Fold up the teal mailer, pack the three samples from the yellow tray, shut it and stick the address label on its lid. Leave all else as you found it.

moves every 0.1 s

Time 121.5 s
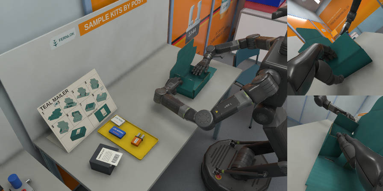C542 R606780616485586452442453433027t550606574i527643597m504653602r483644598l460622585e696726647 L554759560534575556452565441060t515490624i521417626m504415625r488415622l473413609e577737468

Rt499499503 L516506536503500504500m500501500
Rl499496505 L515511533505499508500
R504516500498500493500t498499503l499495506 L513512529505499510500t500496500i500503500m500504500r500504500l500504500
R502507499498500495500t500498502l498496505 L508510518501499509500t500494500m500501500
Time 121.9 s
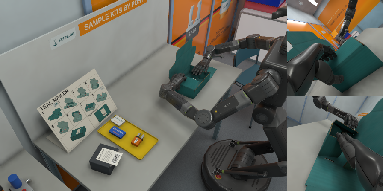C542 R606780616485586452443453433028t551605575i527643597m504653602r483644598l460622585e696726647 L561761572527574562447565446059t515490624i521416626m504416625r488415622l473414609e579742473

R501500499498499497500t501498502l499495505e502506497 L503508507495499506500t501482498i500510499m500504499r500506500l500505500
R501499498t500499501l499497504 L500508501490498505500l500504500
Rt498501501l500499501 L501510499487497507500t500492499r500504500l500504500e493488492
Rt497501500l500501500 L503512500485496509500t500500501i500505500m500501500r500504500l500504500e492486492
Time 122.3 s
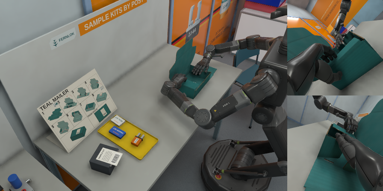C542 R606779615485586451443452433029t552604576i527643597m504653602r483644598l459619589e697727647 L561764574518582554443554438044t515479623i521420625m504420624r488421622l473420609e578740471

Rt497501500l500502498 L504516501484496511500t501503501
Rt500500499 L504518502484496511500t501499500i500506500m500503500r500505500l500504500
R501503500t500500499 L503516502485496511500t500495499i500504500m500504500l500504500
Rt499500500l500501498 L500510501488496511500i500504500
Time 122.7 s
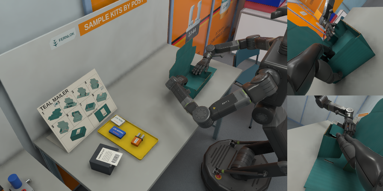C542 R606779615486586451443452433028t552605575i527643597m504653602r483644598l460620588e696727647 L562771574502593536440530426041t515479624i521425625m504422624r488426622l473424609e575735471

Rt498501500l500502498 L499505501490497511500t500495500i500504500m500503501r500502500l500503500
Rt497501500l500502497 L499504500492497510500t500495500i500505500r500502500
Rt498501500 L498504500493497509500m500502500
Rl500501498 L498504500495498505500t500497499
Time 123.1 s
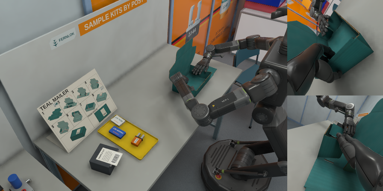C542 R606779615486586451443452433027t550606574i527643597m504653602r483644598l460622587e696727647 L561772574487596525440513421037t516476624i521424625m504425625r488429622l472427609e573732471

Rl500501497 Lt499500500i500504500
Rt500499500l500502496 Lt499502500m500499500
Rt501500500l500502496 Lt499502500i500503499
Rt502499500l500502496 Li500504499
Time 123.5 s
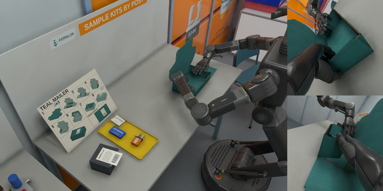C542 R606779615486586451443452433028t551605574i527643597m504653602r483644598l461622587e696727647 L561772575485596524440511420039t515478624i521424625m504424625r488429622l472427609e573732472

Rl499501496 L498504497502500504500t500496499i500505499m500501500
Rl499501496 L499505494505500510500i500505500
Rt498501500l500498499 L498505492508500513500
R501502498500500499500l499500497 L498505491509500514500t500498500
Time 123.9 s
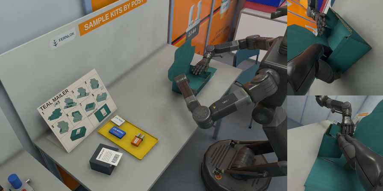C542 R606779616486586450442452434028t551606574i527643597m504653602r483644598l460622583e696727647 L561773574474591532439510421037t515476623i521423625m504425625r488429622l472427609e574733467

Rl499500499 L498506491508500515500
Rt499499501l499501499 L499506492508500514500
Rt501499501 L499505494506500510500t501497500i500506500
Lt501497499i500507499m500501500
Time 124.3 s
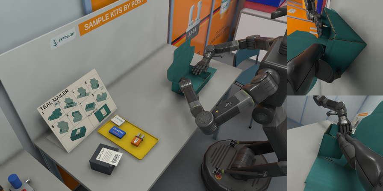C542 R606779615486586450442452434027t550606574i527643597m504653602r483644598l459623582e696728647 L560774572460582542438510422035t515474623i520422626m504425625r488429622l472427609e577735459

Rt502499501 Lt501496499i500508499
Rl501500502 L498503497499500501500t501496499i501509499m500502500
Rt500499501 Lt500495499i501509499
Lt500494499i501510499
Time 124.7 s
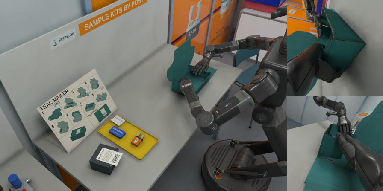C542 R606779615486586451442452434028t551605574i527643597m504653602r483644598l460624583e696727647 L560774572460581542437509423033t515472623i521423625m504426625r488429622l472427609e577735459

Rt501499501 Lt501493499
Rt501499501l500499502 Lt501490498i500514498m500505499r500503500l500503500
Rt500500501 Lt501489497i500515498
Rl500499503 Lt501488497i500515498m500506499r500503500
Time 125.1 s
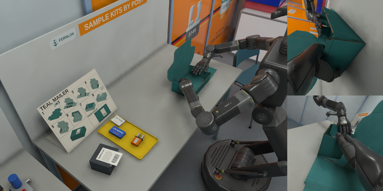C542 R606779615486586451443452434028t551605575i527643597m504653602r483644598l460624584e696727647 L560774572460581542438509422030t515471623i521424625m504428625r488432622l472430609e577735459

Rl500498503 Lt501487497i500515498
Lt502486496i500515497
Rt500499500l499499501 Lt502485496i500516497
Rt501499500l499499501 L499506498t502484495
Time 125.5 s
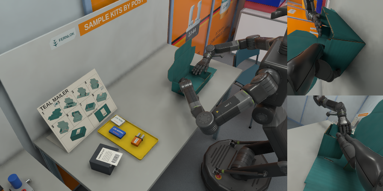C542 R606779615486586451443452433028t551605575i527643597m504653602r483644598l460623585e696727647 L560774572460581542438509422029t515470623i520425626m504428625r488432622l472430609e577735459

L499511499t502483494i500517496m500505498
L499516499t503482494
Rt501500500 L500519499t503484495i500516497
R501503500t500501500 L500522499t503486496i500514497
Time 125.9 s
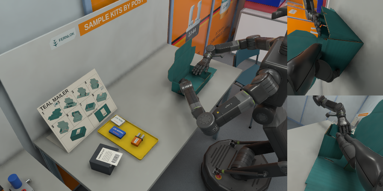C542 R607779615486586451443452433028t552605575i527643597m504653602r483644598l460623586e696727647 L560775572459580544438510422026t513470622i520427625m504430624r488432622l472430609e578735459

L500524499t503488497i501513498m501503500
Rt499500500 L499523499t504488497i501512498
Rt498500500l500500499 L499521499t504488497m500502500
Li501511498
